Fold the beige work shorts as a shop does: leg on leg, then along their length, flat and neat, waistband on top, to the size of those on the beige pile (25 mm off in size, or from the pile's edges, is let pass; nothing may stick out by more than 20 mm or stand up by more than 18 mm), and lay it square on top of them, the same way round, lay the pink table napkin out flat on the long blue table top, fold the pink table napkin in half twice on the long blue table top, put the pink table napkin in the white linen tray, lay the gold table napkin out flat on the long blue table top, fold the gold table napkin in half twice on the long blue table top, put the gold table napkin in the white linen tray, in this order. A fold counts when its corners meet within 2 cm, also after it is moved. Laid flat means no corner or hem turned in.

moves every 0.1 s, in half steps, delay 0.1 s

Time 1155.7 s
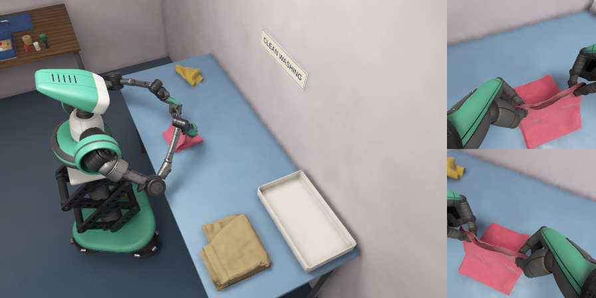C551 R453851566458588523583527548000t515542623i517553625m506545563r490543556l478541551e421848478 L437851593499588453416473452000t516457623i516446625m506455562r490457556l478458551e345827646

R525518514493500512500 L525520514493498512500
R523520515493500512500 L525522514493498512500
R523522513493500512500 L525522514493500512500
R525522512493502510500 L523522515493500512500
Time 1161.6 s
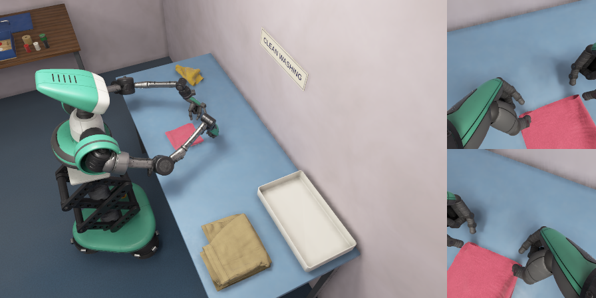C551 R480864579448584517580540545014t515527624i515567625m506544574r490541566l479539560e431832497 L462865609488583446421460455013t515473624i515433626m507457574r490460566l478461560e364826635

R500494500 L498494502
R500496500
hold
L500498500
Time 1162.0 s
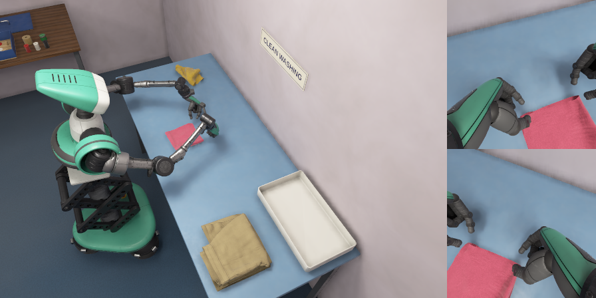C551 R480863579450584518580538545014t515527624i515567625m506544574r490541566l479539560e431832496 L462863610490585448420462454013t515473624i515433626m507457574r490460566l478461560e363826636

hold
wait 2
R500498498502500498500 L500498502502502498500
R500496496502500496500 L500496504506506494500
R499496492504502494500 L499494508509510491500
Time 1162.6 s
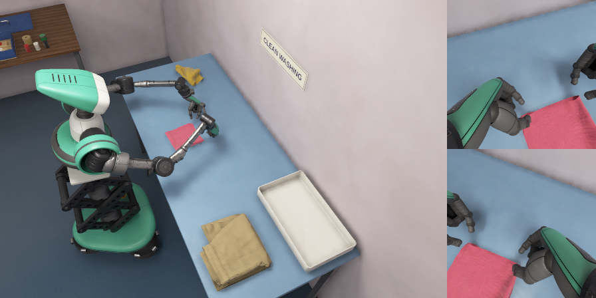C551 R480863579450585518581538546014t515527624i515567625m506544574r490541566l479539560e431832496 L462863610490585448419462454013t515473624i515433626m507457574r490460566l478461560e363826636

R497496488503504492500i500501500 L499492510511514491500
R497494484503506490500 L499492510513516489500
R497494484505506490500t500499500 L497492512515518485500i500499500
R497494484505504490500 L497492514517520485500
